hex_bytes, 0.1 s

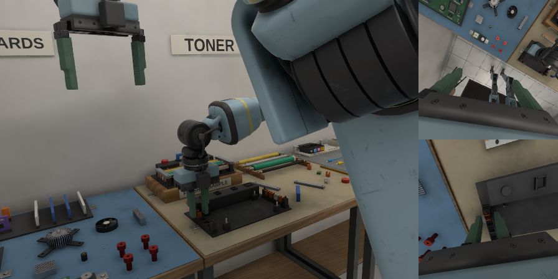R -45 348 737, 0 100 0, 86 0 51, 26. L -166 -3 500, 0 100 0, 69 0 73, 110. Base. Camera 384, -1 21 98, 100 5 0

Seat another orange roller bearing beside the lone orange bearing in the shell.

80887F77C7FF8007E1C2C800800800800800800000800800800
